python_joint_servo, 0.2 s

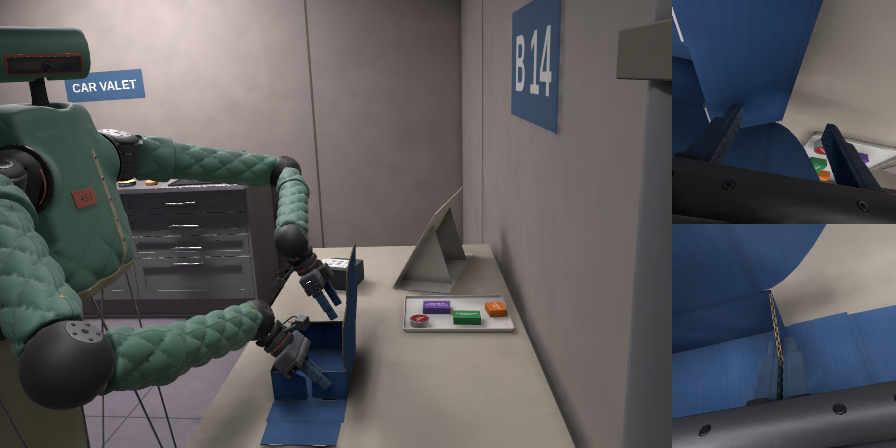R joints 65 44 -101 119 13 -72 -86, 708 -123 849, 70 1 -71, 2 -100 1, 2. L joints 73 44 -97 121 40 -77 -94, 696 122 919, 47 2 -88, -2 100 1, 79. Torso joints 780. Base. Camera 937 -1210 1497, -16 95 -25, 99 15 -7
right.servo_j([1.140, 0.765, -1.767, 2.069, 0.225, -1.262, -1.510])
right.gripper.move(0.002)
left.servo_j([1.271, 0.771, -1.691, 2.111, 0.705, -1.352, -1.637])
left.gripper.move(0.079)
torso.move(0.780)
base.move(0.000, 0.000, 0.000)

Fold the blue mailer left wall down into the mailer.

right.servo_j([1.133, 0.762, -1.771, 2.063, 0.195, -1.262, -1.501])
right.gripper.move(0.000)
left.servo_j([1.245, 0.748, -1.697, 2.087, 0.684, -1.335, -1.622])
left.gripper.move(0.076)
